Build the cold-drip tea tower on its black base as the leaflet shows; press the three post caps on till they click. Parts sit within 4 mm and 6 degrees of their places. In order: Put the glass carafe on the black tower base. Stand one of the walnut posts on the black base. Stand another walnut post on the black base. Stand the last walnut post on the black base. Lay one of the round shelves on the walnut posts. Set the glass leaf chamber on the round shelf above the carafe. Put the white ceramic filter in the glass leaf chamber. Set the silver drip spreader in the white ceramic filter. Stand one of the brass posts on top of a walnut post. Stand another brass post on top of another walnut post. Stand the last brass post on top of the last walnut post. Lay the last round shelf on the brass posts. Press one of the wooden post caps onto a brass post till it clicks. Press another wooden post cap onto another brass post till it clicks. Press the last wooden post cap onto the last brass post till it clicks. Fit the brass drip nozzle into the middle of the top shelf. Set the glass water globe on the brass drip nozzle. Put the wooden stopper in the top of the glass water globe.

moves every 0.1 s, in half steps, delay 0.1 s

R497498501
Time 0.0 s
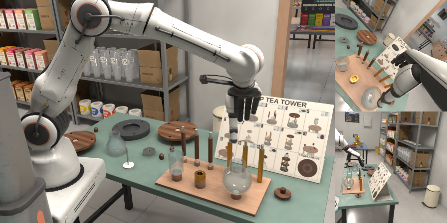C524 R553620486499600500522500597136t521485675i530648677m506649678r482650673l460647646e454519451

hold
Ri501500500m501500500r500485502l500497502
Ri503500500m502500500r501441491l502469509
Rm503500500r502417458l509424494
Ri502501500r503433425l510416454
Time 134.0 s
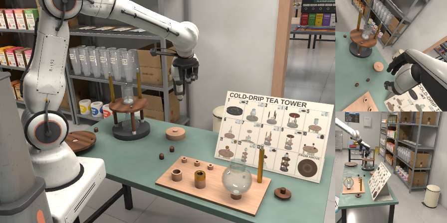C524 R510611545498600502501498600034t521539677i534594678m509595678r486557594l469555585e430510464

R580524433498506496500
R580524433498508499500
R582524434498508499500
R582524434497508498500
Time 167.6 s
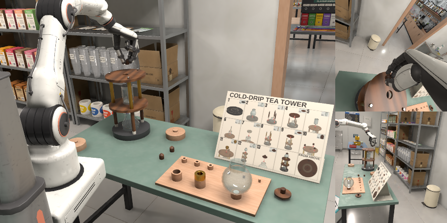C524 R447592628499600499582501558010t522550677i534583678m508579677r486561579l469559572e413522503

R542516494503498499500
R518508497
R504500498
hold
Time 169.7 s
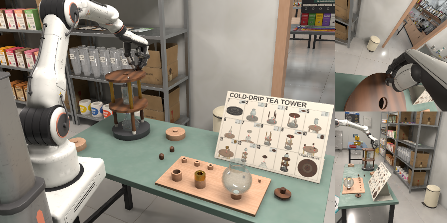C524 R457600627502600501580498560008t522551676i534583678m508578677r486561580l468559572e416522501

R500530496t503533487i495483494m499487493
R499534497
hold
R500532496
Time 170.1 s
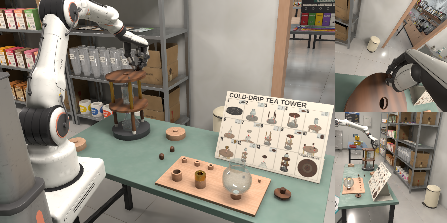C524 R456600627502600502580497560007t522552676i534583678m507578676r486561580l469559572e416522501

R501524494
R500516496
R500506496
R500500496
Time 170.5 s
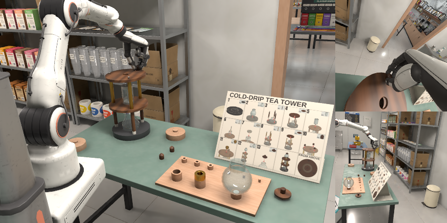C524 R456600627502600502580497560007t522552676i534584678m507578676r486561580l469559572e416522501

R502498497
hold
hold
hold
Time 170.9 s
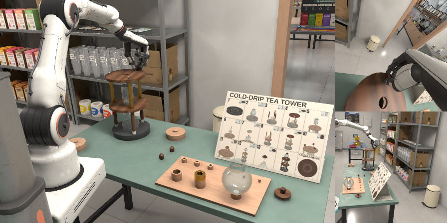C524 R457600627501600501580498560007t522552676i534584679m507578677r486561580l469559572e416522501

Rt501516495i498490497m500493497
Rt499500500i500499500m500499500
Rt500499500i500501500m500501500
Rt500499500i500502500m500502500
Rt500499500i499502500m500503500
Rt500498500i499502500m500503500
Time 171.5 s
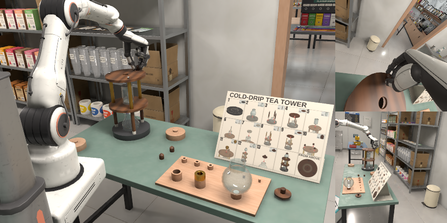C524 R457600627501600501580498560012t522549676i535586679m507579677r486561580l469559572e416522501

Rt500492500i499507499m500512500r500500504l501498504
Rt500488500i500508499m501513501r500499506l500498504
Rt500492500i500505499r500495507l501497508
Rr500498507l500499505
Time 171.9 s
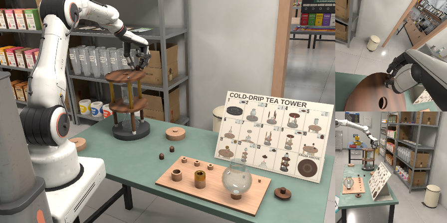C524 R457600627501600501580498560029t522542676i533593678m507590677r486560583l469557576e416522501

Rm501501500r500501505l500500504
Rr500501505l501500502
Rl501500502
Rl501500502
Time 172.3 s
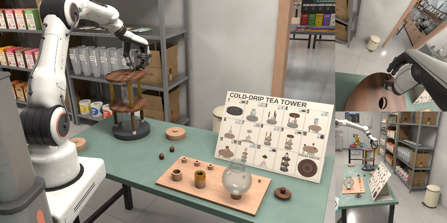C524 R457600627501600501580498560035t522538676i533594678m509594678r486559591l469556582e416522501

Rr500499501l500500502
hold
hold
R499478497i500501500m500501500l501499501
R499460497
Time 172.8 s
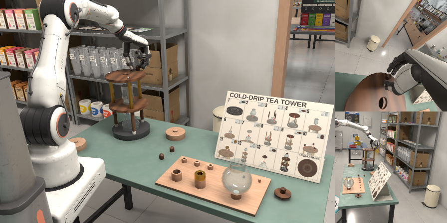C524 R457600627501600500580499560035t522538676i533594678m509594678r486557594l469556584e416522501

R503454495m500501500
R509468489500496500500
R524482470500490500500
R542494448500482500500
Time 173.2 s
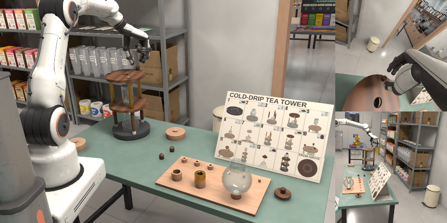C524 R458592625502600501579498562036t522538676i534595678m509595678r486557594l470555585e416521499

R559508430500474500500
R565518420499470502500
R566530413499468502500
R563536414500468500500
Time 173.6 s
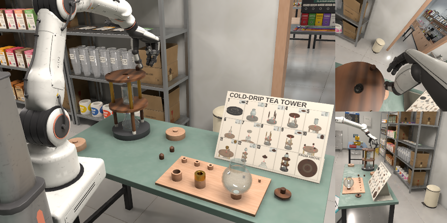C524 R470595610501600500565499576036t522538676i534595678m509595678r486557594l470555585e418514487

R557544422500468500500
R548550429500470500500
R537556436500470500500
R529562443499470502500
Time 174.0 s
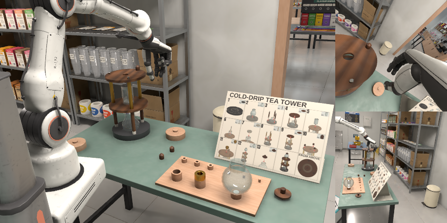C524 R482605594501600501545499589036t522538676i534595678m509595678r486557594l470555585e421511477

R524568447499472502500
R517576450500472500500
R514580452500470500500
R514586452498468499500
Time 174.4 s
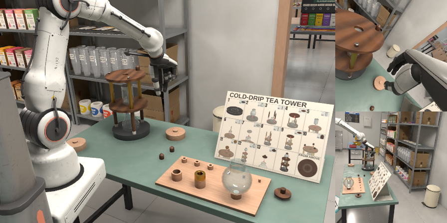C524 R486621583501600501524499597036t522538676i534595678m509595678r486557594l470555585e425511475

R515590453500468500500
R515594451499468502500
R518594448499468502500
R519594446500468500500
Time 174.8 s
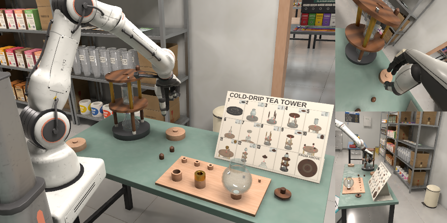C524 R490641573500600500500500600036t522538676i534595678m509595678r486557594l470555585e435515479

R521594447500468500500
R522592450500468500500
R522584455500472500500
R516566465500480500500
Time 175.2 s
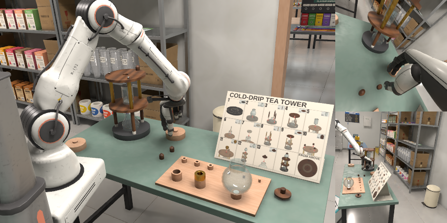C524 R494661562500600501476499597036t522538676i534595678m509595678r486557594l470555585e448523484

R510546475498488499500
R504524489498494499500
hold
hold
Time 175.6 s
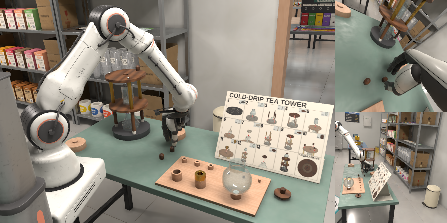C524 R496670558500600500468500595036t522538676i534595678m509595678r486557594l470555585e456530487

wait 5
R498498499
hold
hold
R498516499t500504500i500496500m500496500
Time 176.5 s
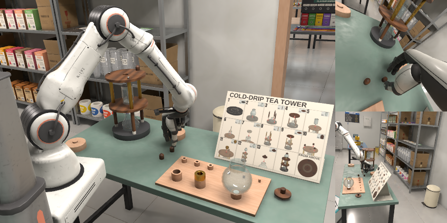C524 R496670558500600500468500595036t522538676i534595678m509595678r486557594l470555585e456530487

R498534499m500495500
R498542499t499504500i500496500m500495500
R500534500t499504500i500496500m500495500
R498520499i500496500m500495500
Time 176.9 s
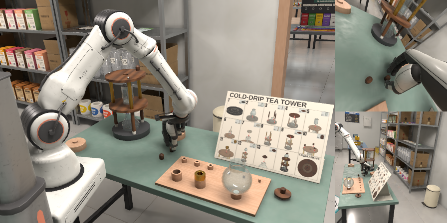C524 R496677558499600500468500595026t521543676i534591678m509590678r486557594l470555585e459533489

Rt500504500i500496500m500495500
Rt500504500i500496500m500495500
R499496497501500498500t500504500i500496500m500495500
R499498497t500504500i500496500m500495500
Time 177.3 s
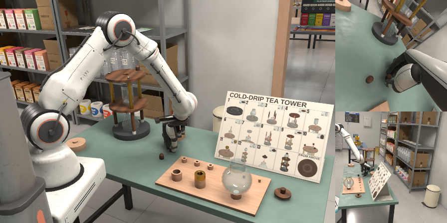C524 R496679558500600500468500595016t521547677i534585678m509583678r486557594l470555585e460534490

Rt500499500i500495500m500500499
Rt500502499i500499500m500498499
Rt501509497i499498499m500495498r500500498l500501498
Rt502516496i499496498m500493498r500500496l501500496
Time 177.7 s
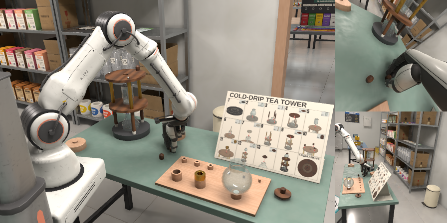C524 R496679558500600500468500595014t521547677i534583678m509582678r486557594l470555585e460534490

Ri499495498r500500496l501501496
R498496499t501513496r500500496l501501496
R497478501i499494498m499493497r500500496l501501496
R495456501r500500496
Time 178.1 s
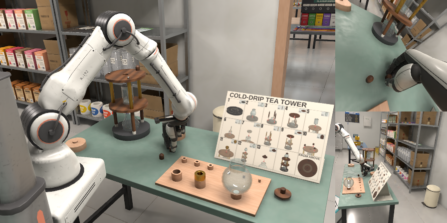C524 R496679558500600500468500595012t522549676i534584678m509581678r486557588l470556579e460534489

R485428505i499493498r500501496l500501497
R476410509t500511497m500495498r499501496l500500497
R471400514t500512497r499501496l500501497
R465398517t500514496i498492497m500494497l500501497
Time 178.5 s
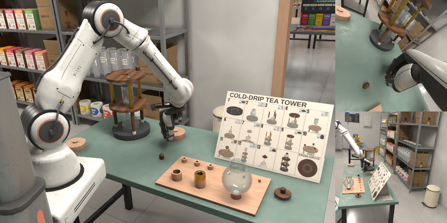C524 R493663560501600501468500595011t522550676i534583678m509580678r486558583l470557575e452526486

R461398519t501516495i498491497m500493497r500502498l500501498
R458398520t501517495r500502498l500501498
R455400522l500501499
R455402525r499502499
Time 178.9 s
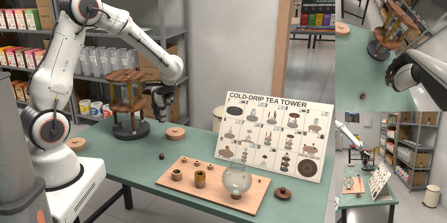C524 R485641564501600501468500595010t522550676i534583678m509580678r486559580l469559572e439517479

R454404527
R453404529
R451408529499502502500
R449408533
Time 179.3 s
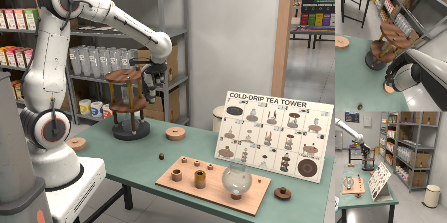C524 R475620570501600500468500595010t522550676i534583678m509580678r485561580l469559572e428511473

R447414536
R444418541502502501500
R441422547
R436428551
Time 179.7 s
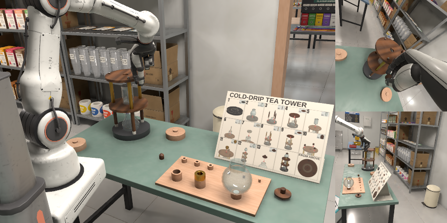C524 R463602579501600500470500595010t522550676i534583678m509580678r485561580l469559572e420509468

R432440558500502500500
R429452563i497490496
R425466570
R424478572
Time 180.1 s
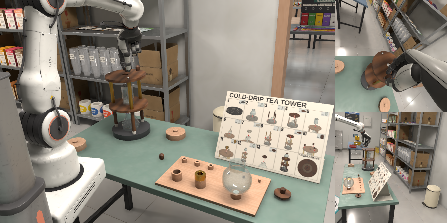C524 R448590592502600499471501596010t521550676i534583678m509580678r485561580l469559572e417508470

R423494573502498501500
R424506572503496502500
R430518568503496502500
R438524559503496502500
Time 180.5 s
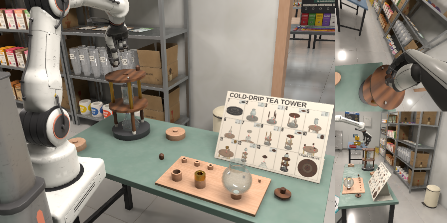C524 R431589608501600499470501595010t521550676i533583678m509579678r485561580l469559572e416511479

R455526541
R474524524
R492514509
hold
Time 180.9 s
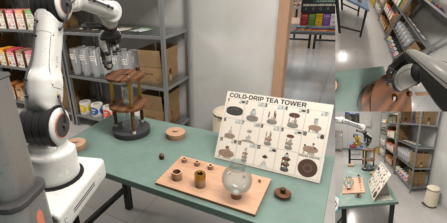C524 R423595617501600499468501595010t521550676i533583678m509579678r485561580l469559572e415514487

hold
hold
hold
hold
hold
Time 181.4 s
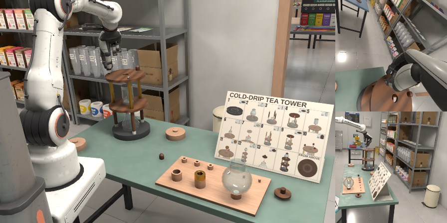C524 R423595617501600500468500595010t521550676i533583678m509579677r485561580l469559572e416514487

R502498497
hold
R502498497
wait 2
R503502495
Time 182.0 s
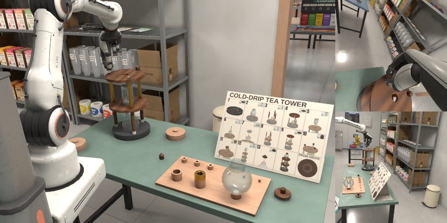C524 R423595617501600500468500595010t521550676i533584678m509579677r485561580l469559572e416514487

R504506493
R503510495
R502514497
R501516498
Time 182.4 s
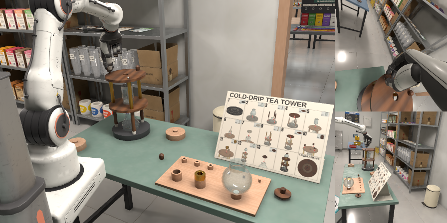C524 R424597616501600500468500595010t521550676i534584678m509579677r485561580l469559572e416514487

R499516497
R499510497
hold
hold
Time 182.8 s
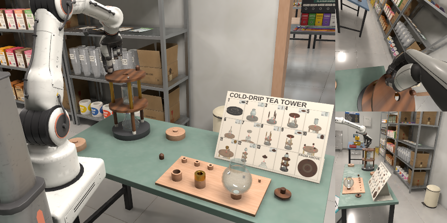C524 R424599616501600500468500595010t521550676i534584678m509579677r485561580l469559572e416514487

R501506498t502521493i498488496
R501510498t503531488i497483494m499489495
R500514496t503532487i497482493
R500518496m499488494
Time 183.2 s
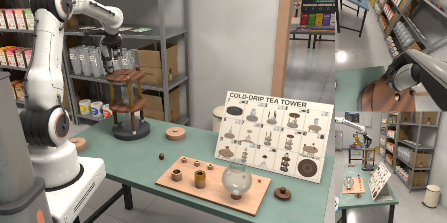C524 R424600616501600501468499595009t521551676i534583678m508579677r485561580l469559572e416514488

R502522497i496482493
R501526498
R502528497t504531487i496484494m500487493
R500532496
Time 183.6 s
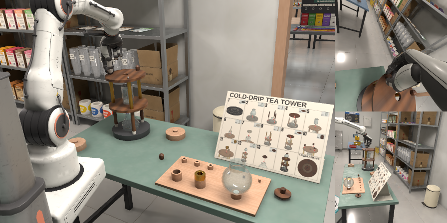C524 R423600616500600502468499595007t521552676i534583677m508577676r485561580l469559572e416514488

hold
hold
R502522497
R502514497
R501504498
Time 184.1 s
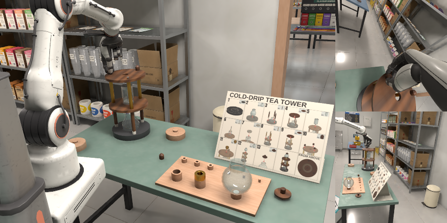C524 R424600616500600502468499595007t521552675i535584677m508577676r485561580l469559572e416514488

R499498497
R499496497
hold
hold
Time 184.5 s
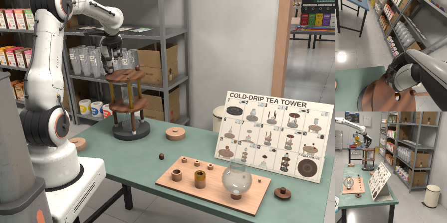C524 R423600616500600500468500595007t521552675i535584678m508577676r485561580l469559572e416514488

R502498497t502516495i498492497m500494497
Rt499500500i500499500m500499500
Rt500499500i500501500m500501500
Rt500499500i500501500m500502500
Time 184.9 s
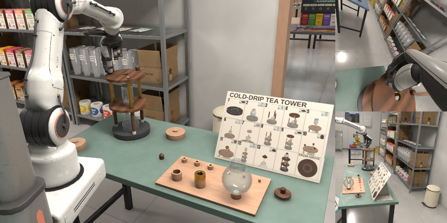C524 R424600616501600500468500595010t521550676i535585678m508578677r485561580l469559572e416514487

Rt500499500i500502500m500503500
Rt500498500i500502500m500503500
Rt500491500i499508500m500513501r500499502l501498504
Rt500490500i499509500m501515501r500497509l500498504
Ri499505500m501510501r500499507l501497508
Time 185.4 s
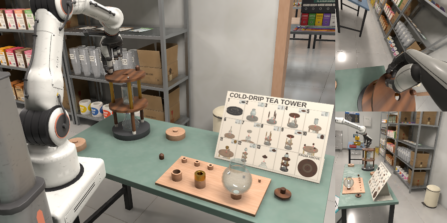C524 R424600616501600500468500595020t521546676i535590678m508584677r485560580l469559573e416514487

Ri499500500r500499504l500499505
Rr500500503l501500504
Rr500500503l501500502
Rr500500503l501500502
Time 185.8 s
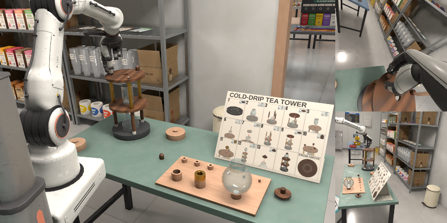C524 R424600616501600500468500595034t521539676i534594678m509595678r486558588l469556581e416514488

Rr500500503l500500502
Rl500500502
R499488497i500501500m500501500r500499502
R499470497l501499501
R502456497i500501500r500499501
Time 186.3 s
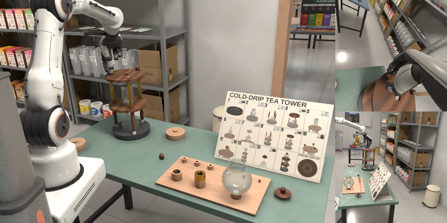C524 R424600616501600500468500595034t521538676i534594678m509595678r486558593l469556584e416514487

R504454493
R511462476
R524474451
R535484428t500499501
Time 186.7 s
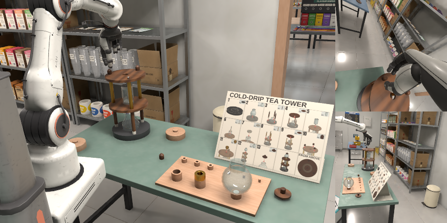C524 R424591614501600500468500595035t521538676i534595678m509595678r486557594l470555585e415513484

R543492414
R547500407
R550510406
R552518405497498501500
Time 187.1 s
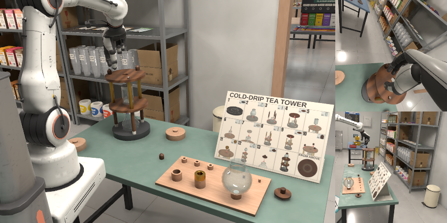C524 R433589597501600502468499595036t521537677i534595678m509595678r486557594l470555584e414508470

R554528411
R557538417
R556550426
R557562434
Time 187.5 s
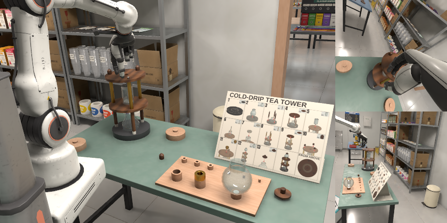C524 R444595578500600502468498595036t521537677i534595678m509595678r486557594l470555584e412506460

R555572444
R553580452
R552584458
R550586462
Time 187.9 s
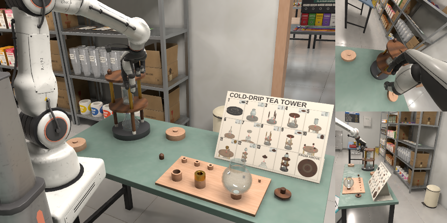C524 R456610566500600501467499595036t521537677i534595678m509595678r486557594l470555584e414507460

R547586462
R546588464
R545586466
R544588463
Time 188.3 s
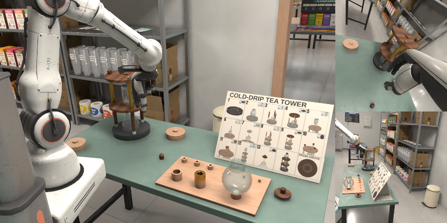C524 R467629558499600501467499595036t521537677i534595678m509595678r486557594l470555584e422509466

R543588462
R542590464
R542590464
R538584466
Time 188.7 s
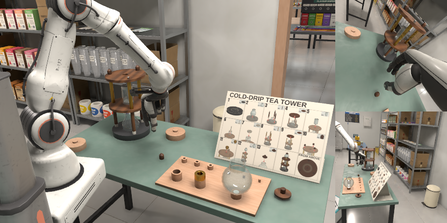C524 R476649550499600501467499595036t521537677i534595678m509595678r486557594l470555584e435513473

R534580469
R526568476
R513550485
R504528493
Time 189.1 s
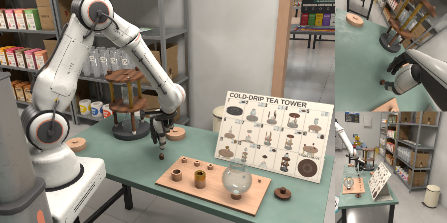C524 R484667544499600501467499595036t521537677i534595678m509595678r486557594l470555584e448521478

hold
R501500498
hold
R498498499
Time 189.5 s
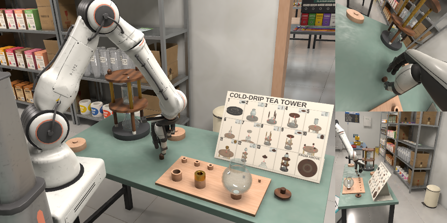C524 R485670543500600501468499595036t521537677i534595678m509595678r486557594l470555584e451523480

hold
hold
R497498501
R495498501
hold
